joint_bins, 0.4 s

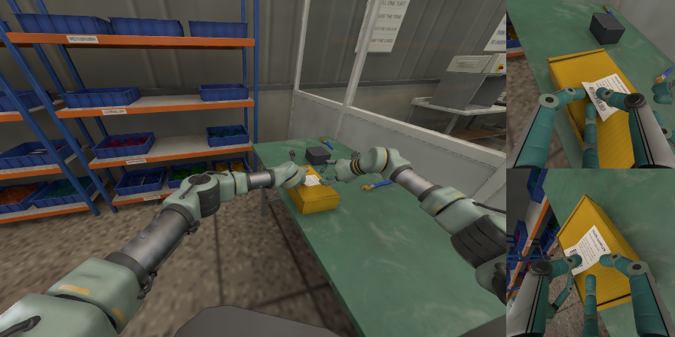R joints 80 31 -73 59 -107 60 -35, 760 -175 135, 54 47 -70, -53 -45 -72, 31, tips 0 -24 146, 20 12 147, -20 12 146. L joints 82 3 -91 59 -158 53 6, 774 -66 111, 80 -25 -55, 19 -75 63, 20, tips 0 18 147, 15 -9 146, -16 -9 147. Torso joints 304. Base. Camera 115 15 560, 83 16 -54, 19 -98 0

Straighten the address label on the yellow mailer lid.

134 83 129 47 139 131 89 57 128 128 128 128 128 128 128 128 128 128 128 128 128 128 128 128 36 128 128 128 128 128 128 128 128 127 128 128 128 128
